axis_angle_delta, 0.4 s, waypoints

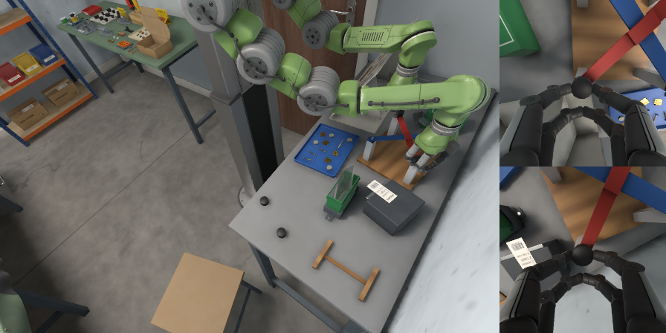R 581 16 130, 0 0 -100, 49 87 0, 24, tips 18 -19 145, 18 20 145, -18 4 140, -18 -5 140. L 417 195 131, -1 0 -100, -15 -99 0, 24, tips 19 18 145, 18 -22 146, -18 -4 140, -18 5 140. Base. Camera 601 -597 817, -51 36 -78, 74 65 -18

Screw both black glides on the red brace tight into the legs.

right position: 0.6 0.4 0.1; rotation: -0.02 -0.05 1.00 7.1; gripper: 0.9; thumb: 0.1 3.0 -1.4; index: 0.1 -4.3 -2.5; middle: 0.0 -2.4 -1.5; ring: 0.0 2.4 -1.5
left position: -0.5 -0.7 0.0; rotation: -0.02 -0.06 1.00 7.3; gripper: 0.9; thumb: -0.1 -2.6 -1.2; index: 0.2 4.1 -2.3; middle: 0.0 2.1 -1.3; ring: 0.0 -2.2 -1.4
base: 0.0 0.0 0.0
